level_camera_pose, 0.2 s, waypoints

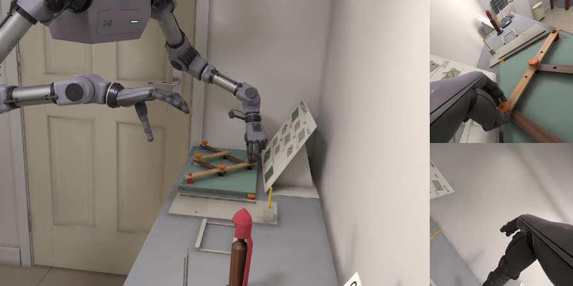R -102 344 1188, 65 71 -27, 75 -64 14, 96, tips 15 -12 123, 26 105 124, 5 106 125, -16 106 122, -40 102 103. L 175 625 1745, 1 100 1, -18 -1 98, 18, tips 15 -31 124, 22 -65 125, 5 -64 125, -12 -43 56, -28 -40 50. Base. Camera 690, 2 31 95, 100 -6 0
R475586547565571473575436514096t500500500i500500500m500500500r500500500l500500500 L544656686501600501482499598018t500500500i500500500m500500500r500500500l500500500 B500500500

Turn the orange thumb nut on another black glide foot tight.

L544656686500600500563500577004t500491497i500506498m500504498r500502502
